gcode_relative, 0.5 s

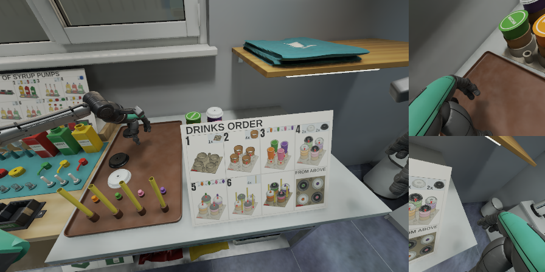R 426 -284 235, 0 0 -100, 89 -46 0, 96, tips 15 -12 123, 21 106 124, 4 106 125, -13 107 122, -28 104 102. L 535 411 105, 0 1 -100, -99 -11 -1, 66, tips 15 -6 125, 23 -87 126, 6 -87 125, -10 -40 65, -21 -39 59. Base. Camera 152 24 484, 73 23 -64, 27 -96 -4

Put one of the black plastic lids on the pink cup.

T2 G91 G1 X-59.0 Y75.3 Z-33.2 A0.2 B0.1 C-12.5 S90.2
T2 M100 (thumb) 0.0 9.2 -0.6
T2 M100 (index) 0.0 -9.8 -0.7
T2 M100 (middle) 0.0 -10.9 0.0
T2 M100 (ring) 0.0 0.0 1.6
